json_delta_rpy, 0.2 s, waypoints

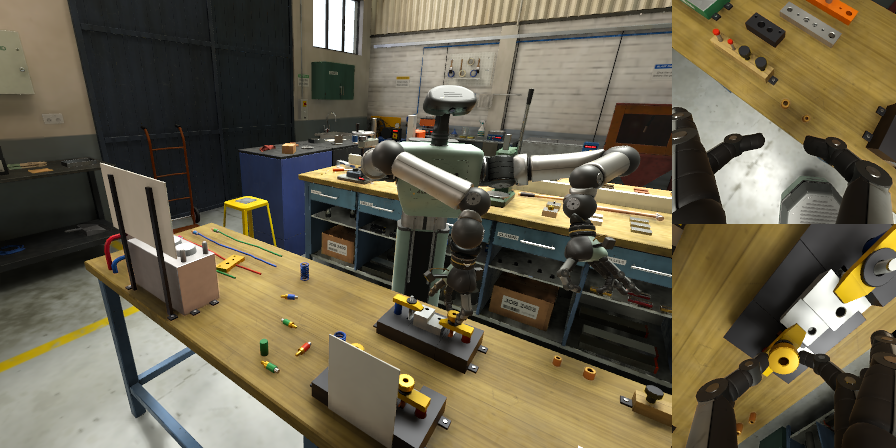R 614 2 110, 0 0 -100, -96 -29 0, 29, tips 0 -25 144, 23 96 135, 0 22 146, -23 94 136. L 588 334 188, 57 2 -82, 4 -100 0, 39, tips 0 30 129, 23 -101 131, 0 -28 131, -23 -103 129. Base. Camera 1435 -231 655, -93 -11 -35, -12 99 2

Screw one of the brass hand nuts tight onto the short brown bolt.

{"right": {"position": {"x": 0.0, "y": -0.6, "z": 0.1}, "rotation": {"roll": -0.1, "pitch": 0.0, "yaw": -26.5}, "grip": 0.12, "thumb": {"thumb_x": 0.0, "thumb_y": 14.7, "thumb_z": -4.8}, "index": {"index_x": 0.0, "index_y": -7.0, "index_z": 5.0}, "middle": {"middle_x": 0.0, "middle_y": -20.7, "middle_z": -7.8}, "ring": {"ring_x": 0.0, "ring_y": -7.0, "ring_z": 4.0}}, "left": {"position": {"x": -0.2, "y": -0.1, "z": 0.2}, "rotation": {"roll": 0.1, "pitch": 0.0, "yaw": 0.0}, "grip": 0.32, "thumb": {"thumb_x": 0.0, "thumb_y": 0.8, "thumb_z": 0.1}, "index": {"index_x": 0.0, "index_y": -2.7, "index_z": -2.6}, "middle": {"middle_x": 0.0, "middle_y": 0.3, "middle_z": -0.2}, "ring": {"ring_x": 0.0, "ring_y": -0.1, "ring_z": -0.1}}, "base": {"forward": -0.1, "left": -0.1, "turn_left": 0.0}}
